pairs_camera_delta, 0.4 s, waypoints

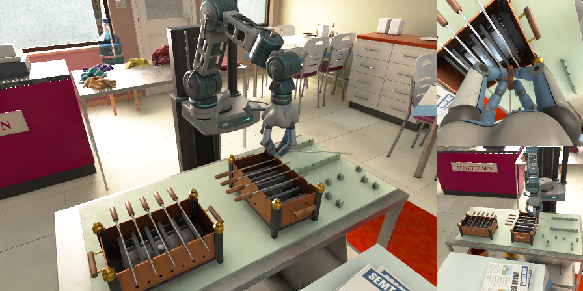R 185 11 905, 3 87 50, 79 -33 52, 19, tips 0 -19 156, 19 0 156, 0 19 157, -18 0 157. Base. Camera 623, -3 -87 -49

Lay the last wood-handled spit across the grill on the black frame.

position x=-66 y=+65 z=-113 rotation rx=-1.2 ry=-18.6 rz=-10.5 grip=-14 thumb thumb_x=+0 thumb_y=+14 thumb_z=-8 index index_x=-24 index_y=+0 index_z=-14 middle middle_x=+0 middle_y=-25 middle_z=-15 ring ring_x=+25 ring_y=+0 ring_z=-15 | base forward=+0 left=+0 turn_left=+0.0
